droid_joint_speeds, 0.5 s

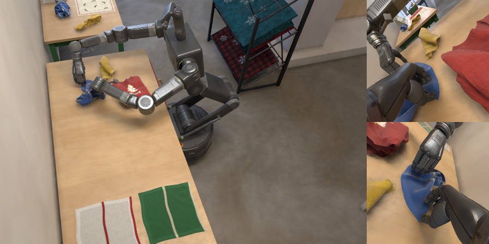R joints 93 13 -73 28 110 -79 -75, 678 -119 807, 0 2 -100, 9 100 2, 30, tips 15 24 124, 21 69 125, 4 69 125, -12 70 122, -28 73 109. L joints 85 23 -70 71 98 -70 -46, 584 28 807, 0 -2 -100, -6 100 -2, 30, tips 15 -24 124, 21 -70 125, 4 -70 125, -12 -70 121, -28 -72 109. Torso joints 173. Base. Camera 620 1544 2383, -23 -58 -78, -95 31 6

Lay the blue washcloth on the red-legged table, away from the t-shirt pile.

[-0.02, 0.00, 0.00, -0.01, -0.01, 0.01, -0.01, 0.69, 0.000, 0.000, 0.000, 0.000, 0.000, 0.000, 0.000, 0.000, 0.000, 0.000, 0.000, 0.000, 0.000, 0.000, 0.000, -0.02, 0.00, 0.00, -0.01, -0.01, 0.01, -0.01, 0.68, 0.000, 0.000, 0.000, 0.000, 0.000, 0.000, 0.000, 0.000, 0.000, 0.000, 0.000, 0.000, 0.000, 0.000, 0.000, 0.000, 0.000, 0.000, 0.000]
